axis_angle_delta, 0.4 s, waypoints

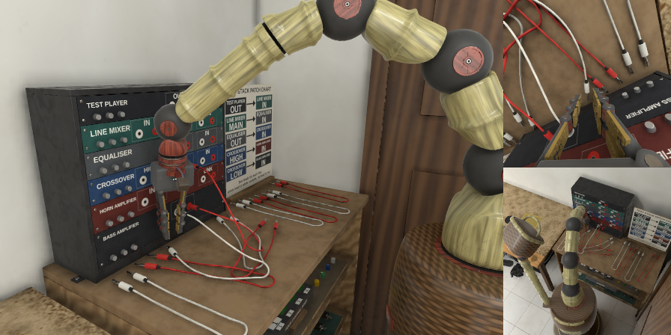R 742 -24 83, 13 -15 -98, 75 66 0, 25. Base. Camera 397 724 461, 18 -95 -27, -98 -18 0

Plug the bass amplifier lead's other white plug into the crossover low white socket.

position: 0.8 -1.2 -5.8; rotation: 0.07 0.15 0.99 2.3; gripper: 2.0
base: 0.0 0.0 0.0
